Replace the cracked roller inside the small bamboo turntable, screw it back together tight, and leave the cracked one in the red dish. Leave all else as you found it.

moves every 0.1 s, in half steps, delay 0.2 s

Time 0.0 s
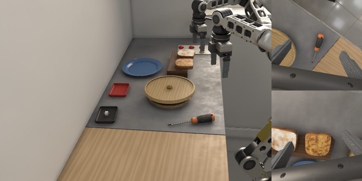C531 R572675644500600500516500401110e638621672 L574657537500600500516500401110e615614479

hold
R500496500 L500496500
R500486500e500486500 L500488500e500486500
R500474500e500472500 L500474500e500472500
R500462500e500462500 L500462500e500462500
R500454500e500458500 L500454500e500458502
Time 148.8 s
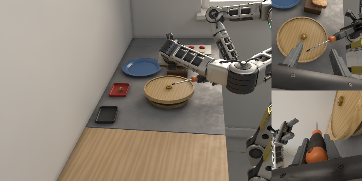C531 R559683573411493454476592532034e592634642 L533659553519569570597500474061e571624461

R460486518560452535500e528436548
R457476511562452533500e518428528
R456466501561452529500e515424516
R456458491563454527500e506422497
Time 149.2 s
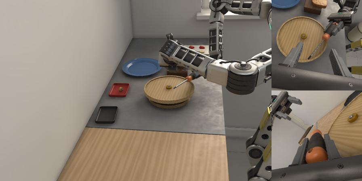C531 R551682577436500423438560551034e600626658 L533659553519569570597500474061e571625461

R457454480565454527500e494412471
R461452470564454525500e482400436
R463448457566456520500e478388398
R471454456559462515500e485400385
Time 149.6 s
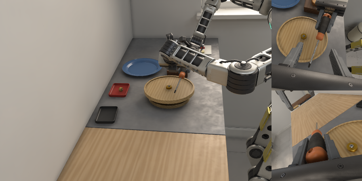C531 R542673574464531412412521543034e601608657 L533659553519569570597500474061e571624461

R484474474536478509500e493446428
Re499486480
hold
hold
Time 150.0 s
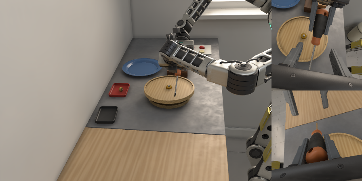C531 R536666567479558422403500525034e598589636 L533659552519569570597500474061e571624461

hold
hold
R502500498
hold
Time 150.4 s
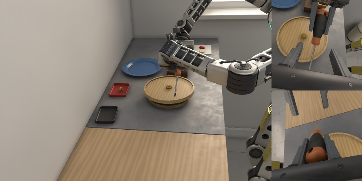C531 R536666567479558421403500526034e598589636 L533659552519569570597500474061e571624461

hold
hold
L506522523500500500489
L511544545
L513546547
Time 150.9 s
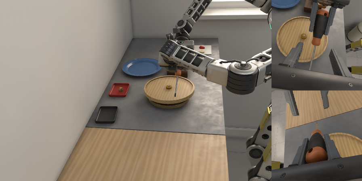C531 R537666567479558421403500526034e598589636 L533659553519569570597500474061e571624461

L509536535
L506526525
L505518517
L503508510
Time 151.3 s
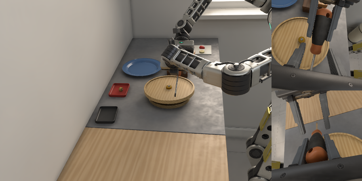C531 R537666567479558421403500526034e598589636 L535667561519569570597500474050e568628465

hold
hold
L500500500500500500460
L500500500500500500460
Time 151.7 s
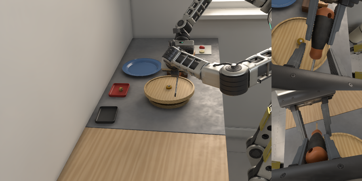C531 R537666567479558421403500526034e598589636 L536670564519569570597500474050e567629467

L500500500500500500464
hold
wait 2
R500500500500500500523
hold
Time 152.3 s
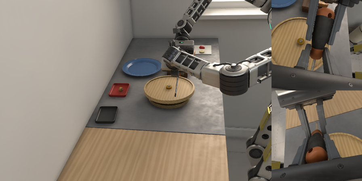C531 R537666567479558421403500526034e598589636 L536670564519569570597500474027e567629467

hold
hold
R505488517500500500509
R511464549e529480542
